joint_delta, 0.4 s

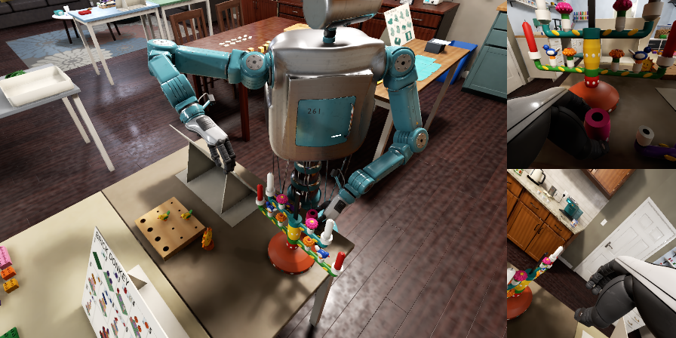R joints 59 106 -49 126 116 -39 -19, 398 -354 1144, 22 15 -96, 79 56 26, 38, tips 15 20 125, 21 73 125, 4 73 125. L joints 21 25 -64 98 32 -31 46, 325 -55 780, -27 -59 -77, -91 41 0, 39, tips 16 -18 125, 21 -72 126, 4 -72 125. Torso joints 351. Base. Camera 959 -301 1628, -74 4 -67, 8 100 -3

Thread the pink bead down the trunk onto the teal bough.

Rt500500500i500500500m500500500 L500500500500500500500481t502471493i499519494m500512497 B500500500
